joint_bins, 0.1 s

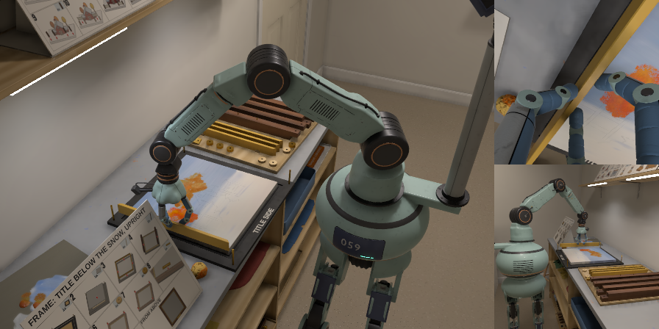R joints 64 47 88 14 42 106, 247 -512 78, 7 2 -100, -100 2 -7, 29, tips 0 -7 145, 26 15 146, -27 15 146. Torso joints 299. Base. Camera 1201 148 1110, -74 -33 -59, -41 91 1

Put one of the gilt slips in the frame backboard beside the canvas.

128 131 127 129 126 127 25 128 128 128 128 128 128 128 128 128 128 128 128 128
